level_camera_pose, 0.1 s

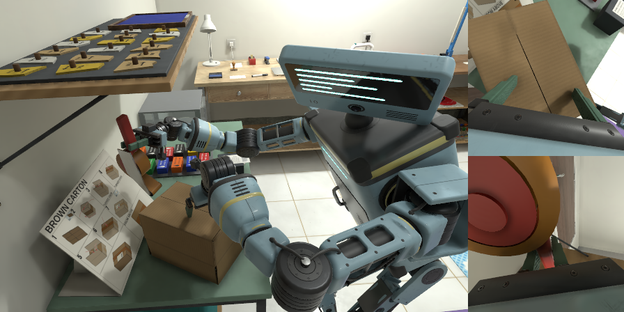R -351 454 841, -47 -15 -87, 88 2 -48, 22. L -100 594 701, -22 88 43, 89 0 45, 109. Base. Camera 802, -2 51 86, 100 4 0
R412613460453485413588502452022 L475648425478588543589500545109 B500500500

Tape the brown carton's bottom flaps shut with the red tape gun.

R406614458452470418588486454000 L475650425479588542589500546110
